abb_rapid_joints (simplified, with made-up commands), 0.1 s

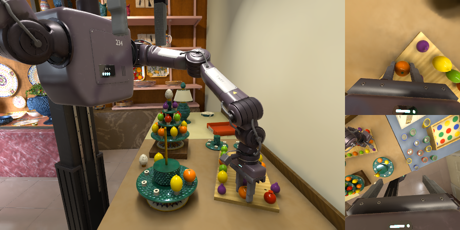R joints -12 146 44 113 -79 57 149, 394 -206 1352, 0 0 -100, 0 -100 0, 110. L joints 83 1 -126 50 -56 16 7, 576 68 891, 0 0 -100, -66 76 0, 39. Torso joints 868. Base. Camera 562 -474 1290, -39 89 -25, 92 40 -2
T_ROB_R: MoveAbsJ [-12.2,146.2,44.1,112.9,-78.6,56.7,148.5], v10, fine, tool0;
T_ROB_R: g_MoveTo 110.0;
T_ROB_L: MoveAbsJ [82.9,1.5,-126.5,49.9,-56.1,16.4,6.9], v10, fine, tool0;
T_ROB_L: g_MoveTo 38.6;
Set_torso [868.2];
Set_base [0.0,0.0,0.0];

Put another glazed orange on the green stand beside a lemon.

T_ROB_R: MoveAbsJ [-12.2,146.2,44.2,112.9,-78.6,56.7,148.6], v10, fine, tool0;
T_ROB_L: MoveAbsJ [84.7,2.7,-125.5,52.5,-57.2,16.0,7.4], v150, fine, tool0;
T_ROB_L: g_MoveTo 0.7;
Set_base [0.0,-0.1,0.0];
